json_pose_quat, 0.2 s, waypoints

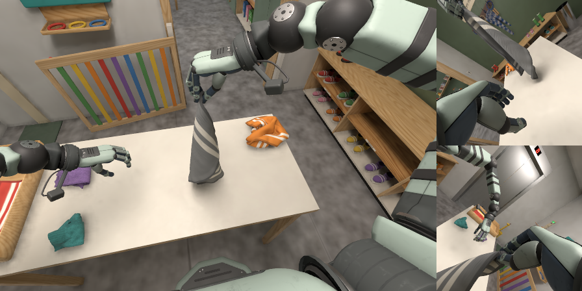R 453 -43 417, 9 33 -94, 24 91 34, 1, tips 14 29 105, 18 42 106, 6 43 106, -10 38 102. L 463 211 185, 7 -16 -98, -35 92 -18, 40, tips 13 -13 105, 18 -66 105, 3 -66 106, -10 -66 102. Base. Head -12 54. Camera 126 -15 690, 57 -12 -81, -21 -98 0
{"right": {"position": [0.453, -0.043, 0.417], "rotation": [0.023, 0.128, 0.976, 0.173], "gripper": 0.001, "thumb": [0.014, 0.029, 0.105], "index": [0.018, 0.042, 0.106], "middle": [0.006, 0.043, 0.106], "ring": [-0.010, 0.038, 0.102]}, "left": {"position": [0.463, 0.211, 0.185], "rotation": [0.021, -0.180, 0.980, -0.086], "gripper": 0.040, "thumb": [0.013, -0.013, 0.105], "index": [0.018, -0.066, 0.105], "middle": [0.003, -0.066, 0.106], "ring": [-0.010, -0.066, 0.102]}, "base": [0.000, 0.000, 0.000], "head": [-0.209, 0.941]}

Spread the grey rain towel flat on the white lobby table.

{"right": {"position": [0.450, -0.040, 0.420], "rotation": [0.000, 0.000, 0.985, 0.174], "gripper": 0.000, "thumb": [0.017, 0.062, 0.089], "index": [0.016, 0.022, 0.096], "middle": [0.004, 0.031, 0.100]}, "left": {"position": [0.462, 0.211, 0.185], "rotation": [0.022, -0.180, 0.980, -0.084], "gripper": 0.041, "thumb": [0.012, -0.013, 0.105], "index": [0.019, -0.066, 0.106], "middle": [0.002, -0.066, 0.106]}, "head": [-0.199, 0.944]}
